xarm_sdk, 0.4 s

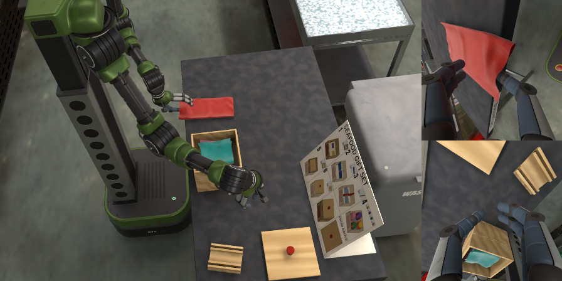R 509 -571 202, 0 0 -100, -82 -58 0, 21, tips 0 -20 146, 12 18 146, -12 18 147. L 274 31 18, 68 0 -73, -73 -1 -68, 46, tips 0 9 146, 12 -54 147, -12 -54 147. Base. Camera 404 -1271 1566, -1 58 -81, 99 -8 -7
right.set_servo_cartesian([508.8, -571.4, 202.0, -179.9, 0.0, -54.7])
right.set_gripper_position(141)
right.move_thumb(0.0, -19.7, 145.7)
right.move_index(11.5, 18.4, 146.2)
right.move_middle(-11.5, 18.4, 147.0)
left.set_servo_cartesian([273.9, 31.2, 17.5, -136.9, -0.1, -89.6])
left.set_gripper_position(312)
left.move_thumb(0.0, 9.4, 145.6)
left.move_index(11.5, -53.9, 146.7)
left.move_middle(-11.5, -54.1, 146.7)
base.move(0.0, 0.0, 0.0)

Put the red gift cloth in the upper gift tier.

right.move_thumb(0.0, -19.9, 145.4)
right.move_index(11.5, 18.5, 146.1)
right.move_middle(-11.5, 18.4, 146.2)
left.set_servo_cartesian([275.1, 31.6, 20.4, -138.2, -0.3, -89.6])
left.set_gripper_position(314)
left.move_thumb(0.0, 9.3, 145.6)
left.move_index(11.5, -54.2, 146.7)
left.move_middle(-11.5, -54.5, 146.7)
base.move(0.2, 0.0, 0.0)
